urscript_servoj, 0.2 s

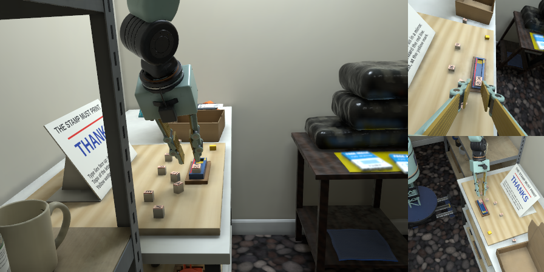R joints 39 45 116 -84 27 130, 530 -600 107, -10 -50 -86, -99 1 11, 30. Torso joints 198. Base. Camera 400 250 400, 10 -96 -28, -100 -9 -5
servoj([0.6784, 0.7933, 2.0272, -1.4701, 0.4732, 2.2608])
rq_move(212)
set_torso([0.198])
set_base([0.000, 0.000, 0.0000])

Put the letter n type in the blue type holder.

servoj([0.6496, 0.7735, 2.0041, -1.1510, 0.4534, 1.9502])
set_base([0.000, 0.000, 0.0001])
